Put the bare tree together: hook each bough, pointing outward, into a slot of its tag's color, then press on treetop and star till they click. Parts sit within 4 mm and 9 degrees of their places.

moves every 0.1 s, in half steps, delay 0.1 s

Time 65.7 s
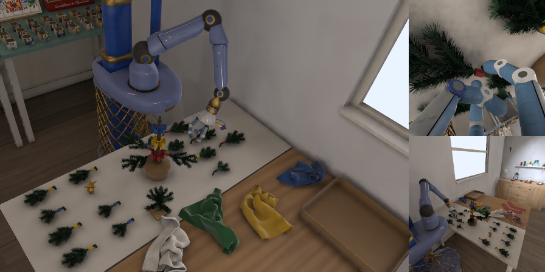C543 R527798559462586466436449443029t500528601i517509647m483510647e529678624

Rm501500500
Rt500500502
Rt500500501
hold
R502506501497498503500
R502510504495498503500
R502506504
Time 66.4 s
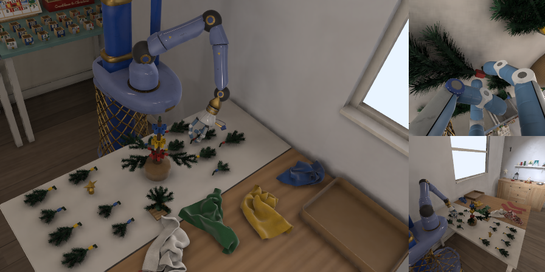C543 R527798559461585465437448443029t500529602i517510647m483509647e529679624

hold
R500500500
hold
Ri492495500m508496500
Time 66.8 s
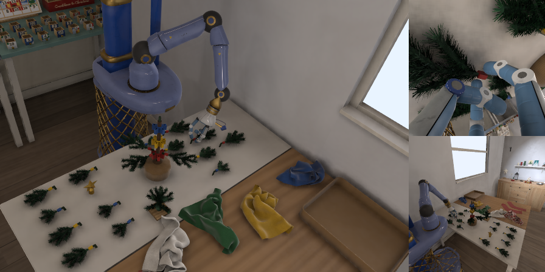C543 R527799560461585464437447443029t500528602i517510647m483509647e530681626

Ri491495500m509495500
Ri492495500m509495500
Ri494497499
Ri491496497m509495497
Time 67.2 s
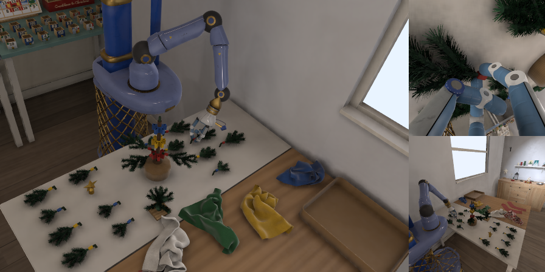C543 R527799560461585464437447443019t500529602i511506648m489506648e530681626

Ri488494495m512494495
Ri485493493m514493493
Rt500500499i482493491m516493491
Ri480494489m518494490
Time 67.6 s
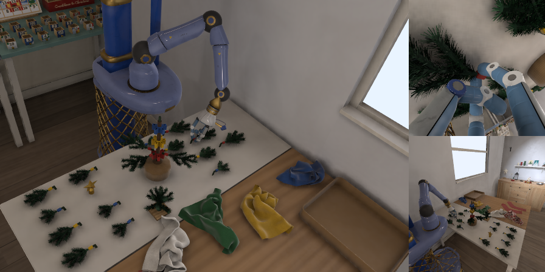C543 R527799559461585464437447444017t500528602i510504648m490504648e530680626

Ri480496489m519496490
hold
hold
R502488501
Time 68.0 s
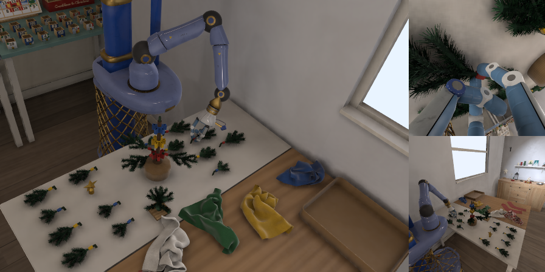C543 R527799559461585464437447444017t500528601i509503648m490503648e530680626

R500470500
R495452493500506497500
R491438479499514492500
R482426456499532483500
